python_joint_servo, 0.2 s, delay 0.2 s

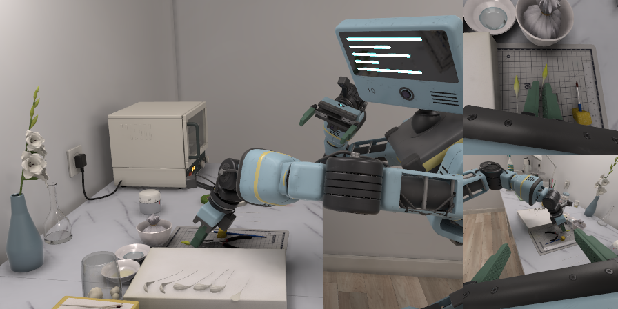R joints 102 33 -23 140 -103 76 8, 418 -52 241, 42 86 -29, 89 -32 34, 110. L joints -33 144 66 86 86 -52 -140, 711 198 21, 52 -14 -84, -25 -97 1, 8. Torso joints 226. Camera 428 1247 513, 18 -95 -25, -98 -17 -3
right.servo_j([1.779, 0.576, -0.410, 2.450, -1.797, 1.324, 0.132])
right.gripper.move(0.110)
left.servo_j([-0.579, 2.515, 1.161, 1.506, 1.505, -0.910, -2.448])
left.gripper.move(0.008)
torso.move(0.226)

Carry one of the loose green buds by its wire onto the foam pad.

left.servo_j([-0.582, 2.516, 1.163, 1.497, 1.517, -0.912, -2.459])
left.gripper.move(0.005)
